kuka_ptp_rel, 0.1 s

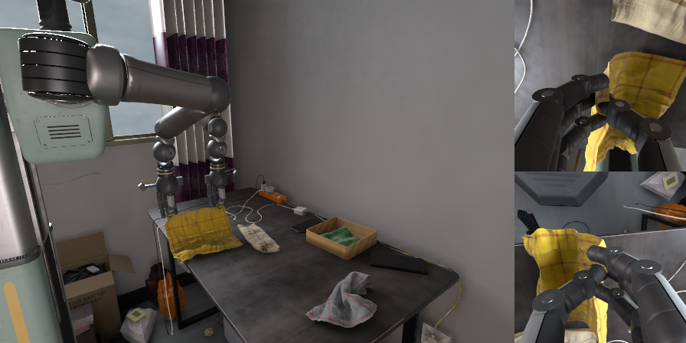R joints 84 -16 -112 99 -65 -10 107, 285 161 874, -2 10 -100, -11 99 10, 0, tips 0 -4 146, 23 -3 145, 0 11 150, -23 -3 145. L joints 93 26 -124 100 -63 -4 -100, 483 175 863, -1 10 -100, 11 -99 -10, 0, tips 0 6 145, 23 -1 145, 0 -10 149, -23 2 144. Torso joints 812. Base. Camera 147 -872 1255, 43 87 -23, 89 -45 -4

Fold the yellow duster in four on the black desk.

R: PTP_REL {A1 -0.51, A2 0.12, A3 0.33, A4 -0.22, A5 -0.47, A6 -0.32, A7 -0.32}
L: PTP_REL {A1 -0.39, A2 0.24, A3 0.46, A4 -0.09, A5 -0.35, A6 -0.28, A7 -0.25}
